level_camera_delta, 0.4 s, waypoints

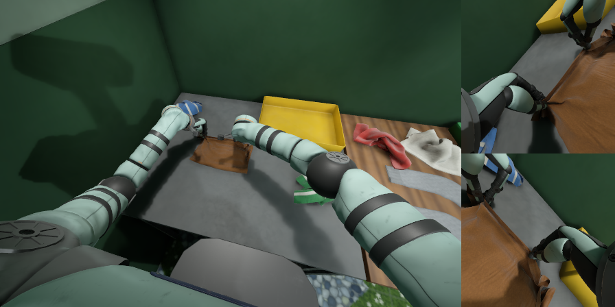R 9 569 481, -10 99 2, 4 -2 100, 0, tips 11 42 104, 18 37 103, 4 45 107. L -134 569 513, 10 99 -4, -44 1 -90, 0, tips 12 -34 105, 18 -43 106, 3 -41 104. Base. Head 14 49. Camera 1382, -2 81 58, 100 2 0

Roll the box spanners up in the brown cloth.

R500476488503500500500t504514494i498492496m500491495 L498476490505500498500t505465480i497525487m501509494 B500500500 E499500
